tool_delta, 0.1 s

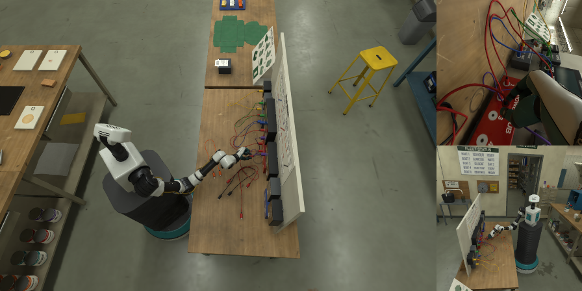R 149 1469 690, 84 55 -2, 2 1 100, 3, tips 16 34 124, 16 59 125, 6 45 63, -10 43 56, -22 42 51. Base. Camera 1562, -4 88 47, 100 5 0

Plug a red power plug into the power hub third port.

R501500506500500500497t505534484i507467482m500500500r500499500l501499500 B500500500
